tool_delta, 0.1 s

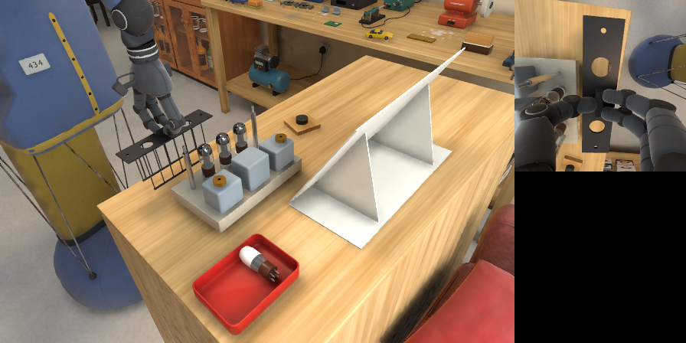R -248 453 718, 0 100 0, -73 0 69, 6, tips 0 -16 158, 15 12 159, -15 12 160. Camera 593, -5 63 77, 100 7 0

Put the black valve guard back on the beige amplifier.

R500499455500500500494t500513493i500490495m500489494
